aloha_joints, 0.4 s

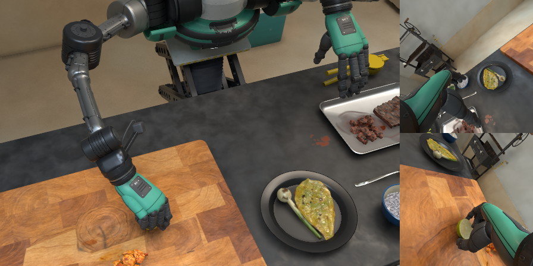R joints 125 53 -115 57 126 -59 -47, 685 -395 60, 5 -7 -100, 76 64 -1, 32, tips 15 14 125, 15 79 125, 6 44 74, -10 41 66, -21 39 59. L joints 129 23 -74 77 76 -97 51, 606 56 288, 0 0 -100, -100 0 0, 96, tips 15 12 123, 21 -106 124, 4 -106 125, -13 -107 122, -28 -104 102. Torso joints 137. Camera 1216 -484 935, -63 24 -74, 34 94 1
[2.259, 0.397, -1.299, 1.337, 1.320, -1.694, 0.896, 1.00, 0.015, 0.012, 0.123, 0.021, -0.106, 0.124, 0.004, -0.106, 0.125, -0.013, -0.107, 0.122, -0.028, -0.104, 0.102, 2.190, 0.926, -2.008, 0.998, 2.207, -1.022, -0.816, 0.34, 0.015, 0.014, 0.125, 0.015, 0.079, 0.125, 0.006, 0.044, 0.074, -0.010, 0.041, 0.066, -0.021, 0.039, 0.059, 0.137]

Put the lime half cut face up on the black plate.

[2.259, 0.396, -1.299, 1.336, 1.320, -1.693, 0.896, 1.00, 0.015, 0.012, 0.123, 0.021, -0.106, 0.124, 0.004, -0.106, 0.125, -0.013, -0.107, 0.122, -0.028, -0.104, 0.102, 2.190, 0.925, -2.008, 0.997, 2.208, -1.023, -0.817, 0.14, 0.015, 0.021, 0.125, 0.016, 0.067, 0.125, 0.006, 0.043, 0.073, -0.010, 0.040, 0.066, -0.021, 0.039, 0.059, 0.137]
